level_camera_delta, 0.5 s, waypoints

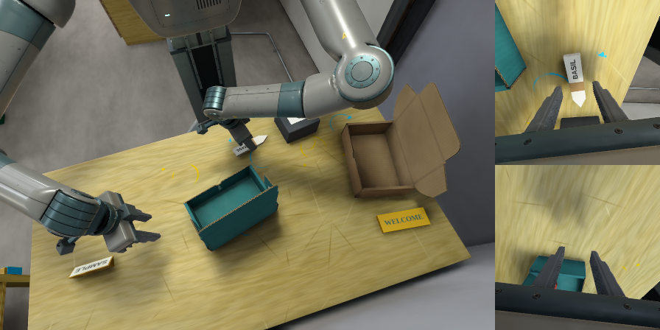R -297 703 140, 15 98 9, -52 0 85, 50. L -38 788 452, 24 96 14, -49 0 87, 59. Base. Camera 836, -5 91 41, 100 5 0

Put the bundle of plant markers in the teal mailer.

R501500500 L509529504500500500500 B500500500
